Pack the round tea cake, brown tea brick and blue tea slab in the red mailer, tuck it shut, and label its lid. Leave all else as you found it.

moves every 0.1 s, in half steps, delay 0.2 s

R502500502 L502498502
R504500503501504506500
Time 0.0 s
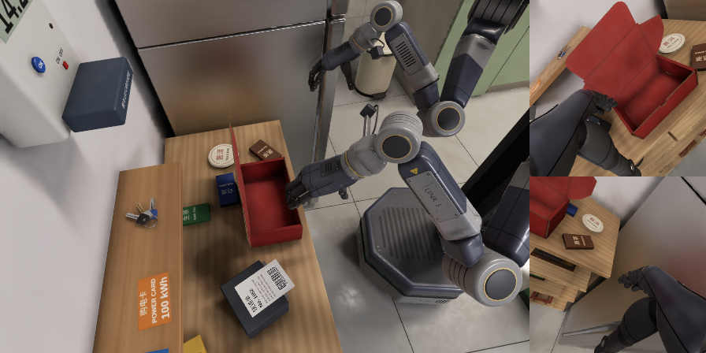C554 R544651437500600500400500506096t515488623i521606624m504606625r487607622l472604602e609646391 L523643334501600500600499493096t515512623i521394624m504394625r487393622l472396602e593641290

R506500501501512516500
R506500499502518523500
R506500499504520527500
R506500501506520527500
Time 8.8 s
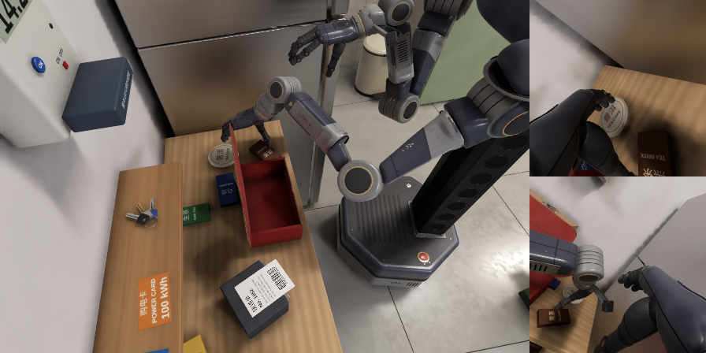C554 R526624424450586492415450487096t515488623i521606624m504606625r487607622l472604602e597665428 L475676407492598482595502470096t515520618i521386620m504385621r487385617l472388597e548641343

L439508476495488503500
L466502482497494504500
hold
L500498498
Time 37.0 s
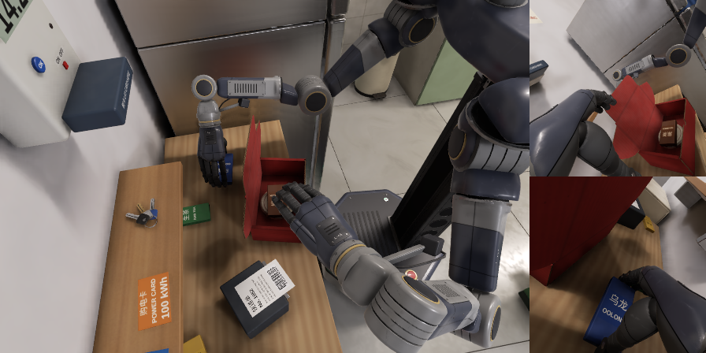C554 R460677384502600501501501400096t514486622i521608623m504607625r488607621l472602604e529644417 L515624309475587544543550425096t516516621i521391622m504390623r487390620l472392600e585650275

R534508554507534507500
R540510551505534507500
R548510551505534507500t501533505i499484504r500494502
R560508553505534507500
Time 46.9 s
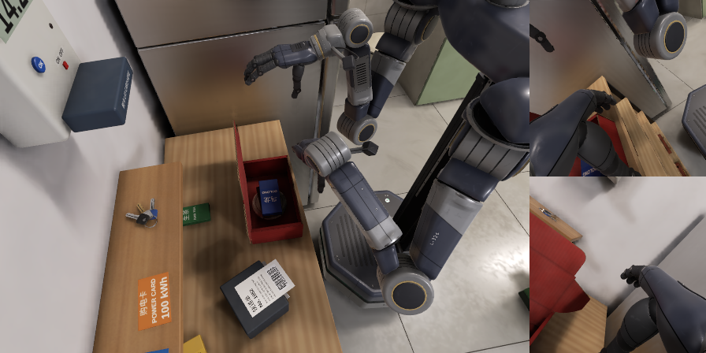C554 R500624403450586491415450486096t515479618i521614619m504615621r487615617l472610598e563667408 L527663365501600500513500401096t516516621i521391622m504390623r487389620l472392599e564656288

B475548485
B473553483
B472556482
B471557482
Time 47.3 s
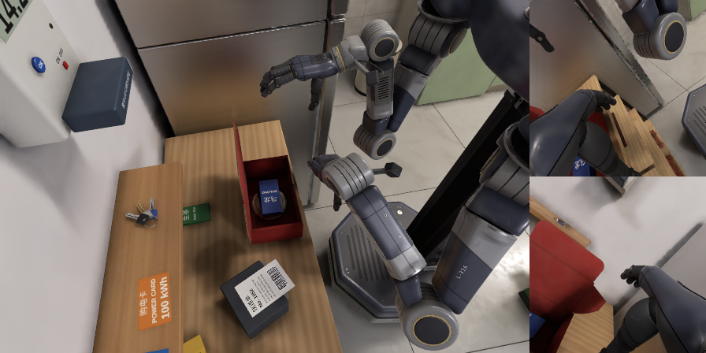C554 R511624389450586494414449489096t515479618i521614619m504615621r487615617l472610598e574667392 L536663350500600500509500400096t516516621i521391622m504390623r487390620l472392599e570656272

B471556483
B473553484
B475549484
L499500504 B478543486
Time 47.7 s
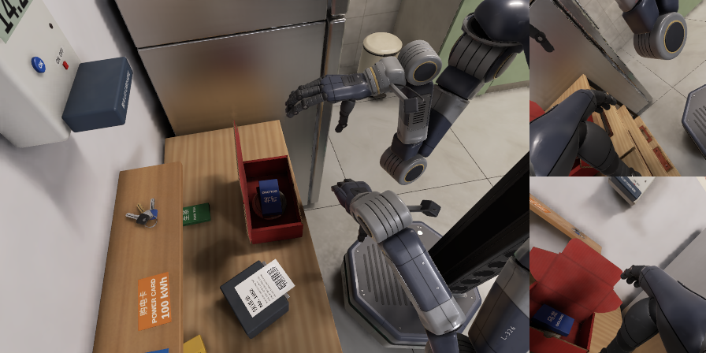C554 R525623369449586497414449494096t515479618i521614619m504615621r487615617l472610598e589667369 L549663329500600500503500400096t516516621i521391622m504390623r487390620l472392599e578656250

B481536489
B486527492
B491518494
B496508497
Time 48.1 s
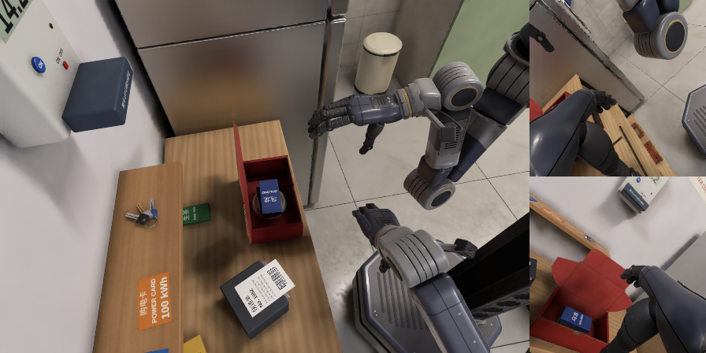C554 R536623353449586499414449498096t515479618i521614619m504615621r487615617l472610598e599667351 L557663313500600500499500400096t516516621i521391622m504390623r487390620l472392599e583656232

hold
hold
hold
R505498497500500500500
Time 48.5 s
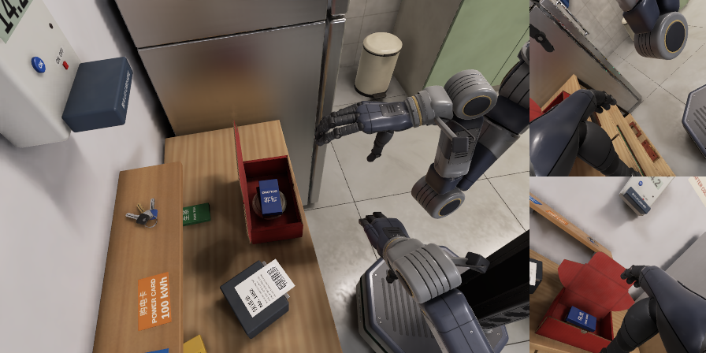C554 R538624350449586499414449499096t515479618i521614619m504615621r487615617l472610598e601667347 L559663309500600500498500400096t516516621i521391622m504390623r487390620l472392599e584656228

hold
hold
hold
L490500509502488500500t500499501i500501501m500502501r500503501l500503502
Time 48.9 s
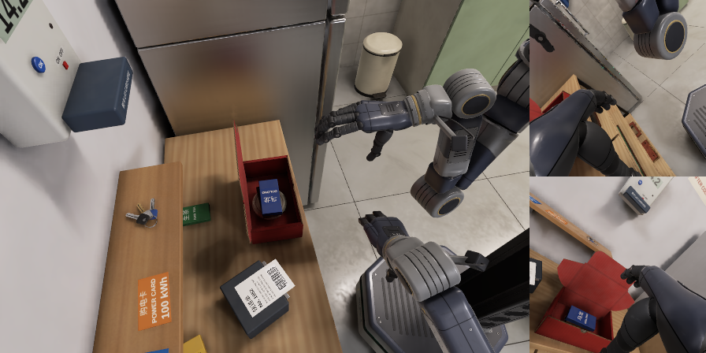C554 R538624350449586499414449499096t515479618i521614619m504615621r487615617l472610598e601667347 L559663309500600500498500400096t516516621i521391622m504390623r487390620l472392599e584656228

L477500514506476501500t499493504i500507504m500505502r500505502l500504504
L471500517508470501500t500491504i500504503
L468500519510466504500t500493502i500508502m500508501r500507501l500505504
L466500521509464506500t500493501i500509501r500506500l500506504
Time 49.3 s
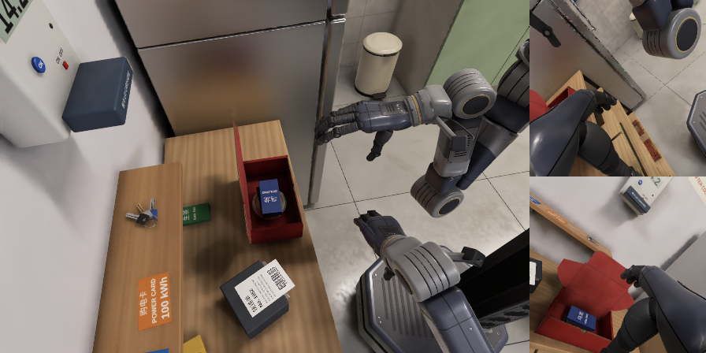C554 R538624350450586499414450499096t515479618i521614619m504615621r487615617l472610598e601667347 L556663311500600502507502400096t515515622i521392623m504392624r487392621l472395601e585657229

R498500500500500502500t500506503i500497502m500496503r500496503l500492505 L466500521508464503500t500495500i500511500m500508500r500508500l501507503
R472500495499498506500t500512506i500490506m500488505r500488505 L466500521508466503500t500495500i500506499l500504502
R445502491500496512500t500513505i500489505m500487504r500488504l500491505 L465500518509466506500t500495500m500505500r500505500
R425502490499492518500t500511503i500487504m500488502r500488502l500491505 L465500518509464508500i500501500m500501500r500504500l500502501
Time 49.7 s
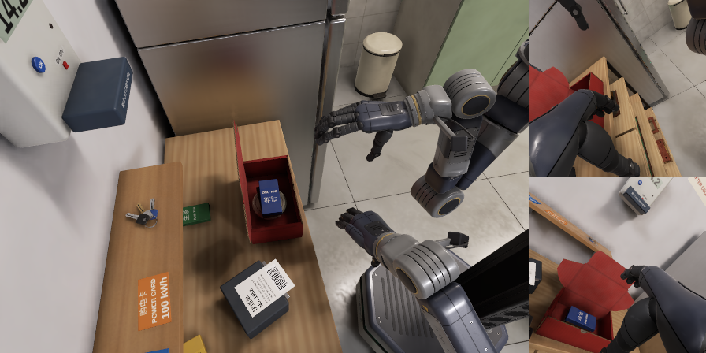C554 R538624350449586499414449499096t515480619i521614619m504614621r487615617l472608600e602667347 L549663315497600508533509406087t515505624i521405626m504401625r487400621l472402606e587660232

R412500492496488522500t500509502i500489502m500489501r500489501l499488504 L465500518509464508500t500488501i500506501m500503500
R409498501492484521500t500505501i500489501m500487500r500487500l499489503 L466500519509466508500t500499500i500499500
R408494515491480519500t500502500i500487500m500488500r500488500l500490501 L465502516509466508500i500498500e503510519
R410486532494478509500t500502500i500489500m500488500r500488500l500487500 L465502515509466508500
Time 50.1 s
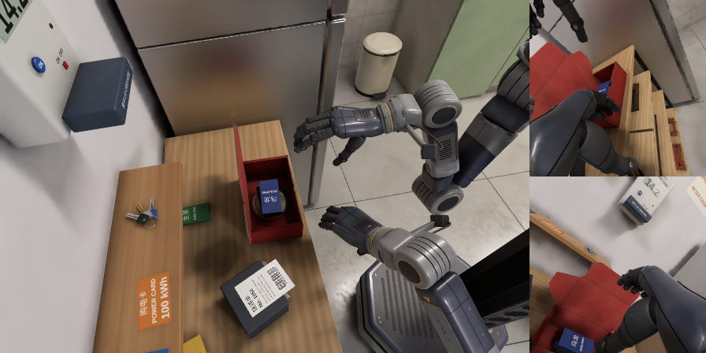C554 R519624347438579494422438493087t515495624i521597625m504597625r488597622l473590609e603669352 L539664320488598513560518422073t515496625i521410626m504405625r488406621l472405607e589664238

R415480547496478499500t500510500i500489500m500488500r500488500l500488500 L467502515507466507500
R420470554502482490500t500512500i500488500m500488500r500488500l500488500 L467504515507464509500
R424466554507486483500t500511500i500488500m500488500r500488500l500495500 L467506515506464511500t500501500
R429466535512492478500t500510500i500488500m500488500r500488500l500495500 L469508513506466511500
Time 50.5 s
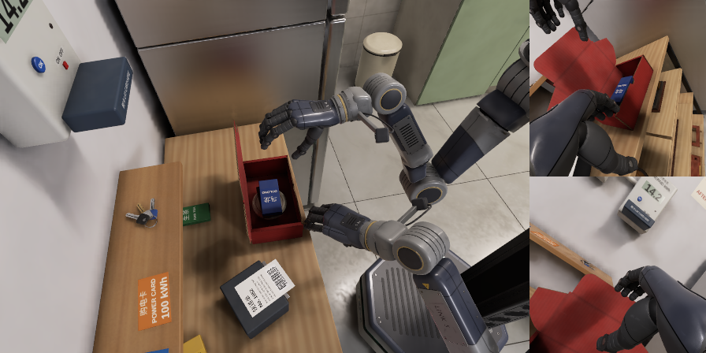C554 R499621354439577481425436484065t515502625i521583626m504581625r488581622l472575609e586660356 L530664323479597515577526441077t515499624i521407626m504407625r487406621l472405607e589667243

R433472511514498474500t500511500i500488500m500489500r500489500l500496500 L470510511506466511500
R447484487512502476500t500511500i500494500m500495500r500495500 L474512508507470509500
R462494475509506481500t500511500i500495500m500496500r500497500 L481512507505478509500
R481498481506504491500t500512500 L491508505501488506500
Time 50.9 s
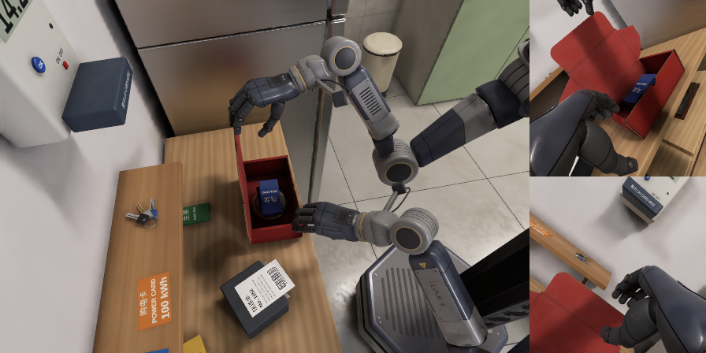C554 R483615360455588485416452475037t515515625i521568626m504567625r488567622l472568609e569643360 L522667326468594513587534465078t515500624i521407626m504407625r487406621l472405607e590669250

R495498493t500507499i500494499m500497499 L498502502500496502500
Ri500499500m500499500r500499500
Rt500503500 L502498500
R504502499m500501500 L502500498
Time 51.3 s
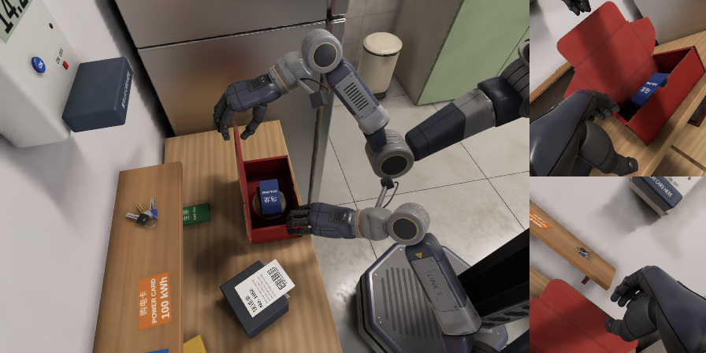C554 R479616357460591489412459475021t515527624i521563625m504564625r488565622l472567609e567640359 L520668327464593511589537472078t515500624i521407626m504407625r487406621l472405607e590669251

R504516499 L502508498
R502532500t500504500i500495500m500496500r500496500l500496500e513520492 L502516498
R502540500t500506500i500494500r500495500l500495500 L502520500
R502536498i500494500m500495500r500495500l500495500 L502520500e511502496
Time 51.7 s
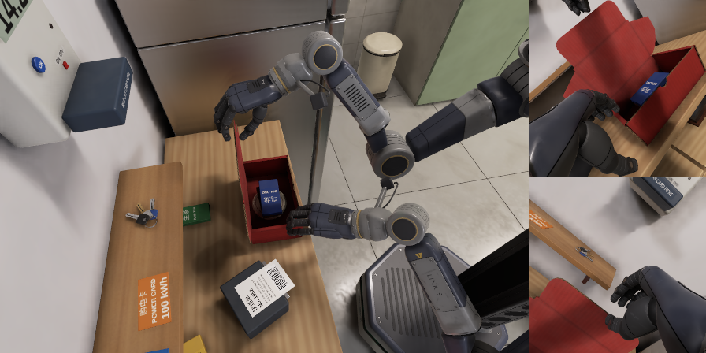C554 R479618357460591489412459475020t515529625i521564626m504564625r488565622l472567609e569642358 L520670327464593511588537472078t515500624i521407626m504407625r487406621l472405607e592670251

R502520500t500505500i500494500m500495500r500495500l500495500 L502512498
R502506500t500505500i500494500m500495500r500495500l500495500
Rt499505500i500493500m500495500r500495500l500495500
Rt499505500i500496500m500495500r500495500l500494500
